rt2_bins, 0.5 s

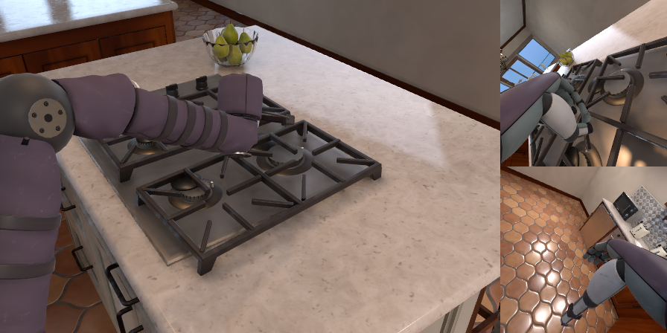R 564 22 228, 0 0 -100, 100 0 0, 114, tips 15 -24 137, 21 109 141, 4 109 141, -13 110 136, -28 111 118. L 204 855 92, -13 20 -97, 11 -97 -22, 0, tips 17 -33 125, 20 -37 114, 7 -36 72, -9 -34 63, -22 -33 57. Camera 411 -19 635, -19 81 -55, 98 21 -2

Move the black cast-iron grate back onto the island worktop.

0 128 128 128 128 128 128 0 128 128 128 128 128 128 128 128 128 128 128 128 128 128 128 151 112 120 93 145 122 180 124 153 136 126 100 136 127 129 133 128 129 133 128 129 134
